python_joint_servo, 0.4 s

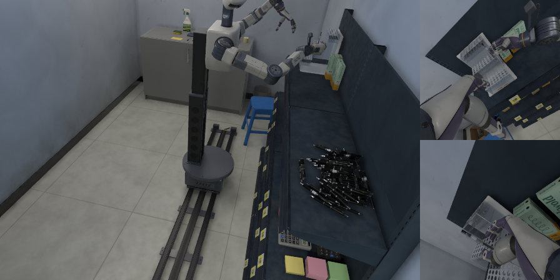R joints 71 4 -63 73 -144 20 -62, 672 223 1312, 3 100 0, 100 -3 -3, 28, tips 14 25 125, 24 68 125, 6 68 125, -10 40 65, -21 39 58. L joints 110 72 -65 122 90 -100 49, 430 301 1350, 0 0 -100, -100 0 0, 96, tips 15 12 123, 21 -106 124, 4 -106 125, -13 -107 122, -28 -104 102. Torso joints 815. Base. Camera 365 -1946 1890, -15 80 -58, 97 23 6
right.servo_j([1.244, 0.066, -1.106, 1.273, -2.514, 0.351, -1.084])
right.gripper.move(0.028)
right.move_thumb(0.014, 0.025, 0.125)
right.move_index(0.024, 0.068, 0.125)
right.move_middle(0.006, 0.068, 0.125)
right.move_ring(-0.010, 0.040, 0.065)
right.move_little(-0.021, 0.039, 0.058)
left.servo_j([1.924, 1.250, -1.137, 2.131, 1.574, -1.749, 0.863])
left.gripper.move(0.096)
left.move_thumb(0.015, 0.012, 0.123)
left.move_index(0.021, -0.106, 0.124)
left.move_middle(0.004, -0.106, 0.125)
left.move_ring(-0.013, -0.107, 0.122)
left.move_little(-0.028, -0.104, 0.102)
torso.move(0.815)
base.move(0.000, 0.000, 0.000)

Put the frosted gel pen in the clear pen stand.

right.servo_j([1.253, 0.155, -1.113, 1.354, -2.461, 0.358, -1.090])
right.move_thumb(0.014, 0.025, 0.124)
right.move_ring(-0.010, 0.040, 0.066)
right.move_little(-0.021, 0.039, 0.059)
left.servo_j([1.925, 1.247, -1.137, 2.131, 1.574, -1.751, 0.866])
